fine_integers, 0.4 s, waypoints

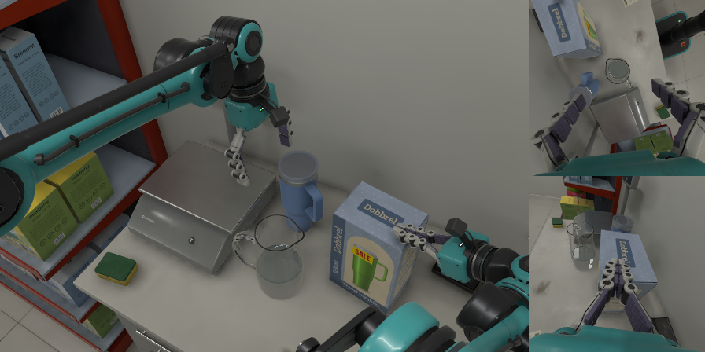R 718 -178 293, 29 86 -42, 95 -31 0, 0. L 647 85 430, -2 -15 -99, -99 14 0, 116. Camera 134 -275 1073, 55 40 -73, 52 -85 -7
71760,-17771,29281,-17959,-12969,-11532,0,64718,8536,42966,19801,-22877,1489,11575

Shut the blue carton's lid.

71450,-19715,32563,-18005,-12928,-11425,1800,64762,8536,42944,19812,-22874,1487,11577
